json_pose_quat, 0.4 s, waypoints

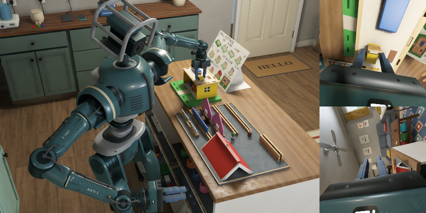R 489 -286 275, 74 68 -1, -1 0 -100, 24. L 15 738 143, 0 1 -100, 63 78 0, 42. Base. Camera 943 -1067 1213, -48 69 -54, 83 56 -2
{"right": {"position": [0.489, -0.286, 0.275], "rotation": [0.645, -0.649, 0.288, -0.282], "gripper": 0.024}, "left": {"position": [0.015, 0.738, 0.143], "rotation": [0.004, -0.333, -0.943, -0.003], "gripper": 0.042}, "base": [0.000, 0.000, 0.000]}

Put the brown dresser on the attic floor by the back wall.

{"right": {"position": [0.489, -0.287, 0.275]}, "left": {"position": [0.041, 0.708, 0.191], "rotation": [0.003, -0.374, -0.927, -0.004], "gripper": 0.058}}
